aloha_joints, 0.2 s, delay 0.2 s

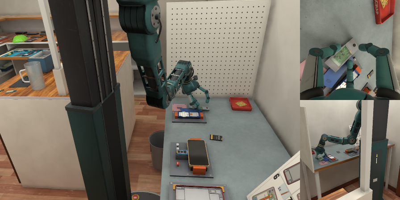R joints -77 13 93 2 -78 116, 256 411 33, 56 -2 -83, 55 -74 39, 54, tips 0 -35 153, 30 17 152, -31 18 152. Torso joints 701. Base. Camera 316 -682 629, -27 84 -47, 96 28 -4
[-1.340, 0.229, 1.625, 0.030, -1.367, 2.028, 0.36, 0.000, -0.035, 0.153, 0.030, 0.017, 0.152, -0.031, 0.018, 0.152, 0.701, 0.000, 0.000, 0.000]

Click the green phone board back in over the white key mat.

[-1.340, 0.230, 1.625, 0.030, -1.368, 2.028, 0.21, 0.000, -0.024, 0.152, 0.021, 0.012, 0.152, -0.022, 0.012, 0.152, 0.701, 0.000, 0.000, 0.000]
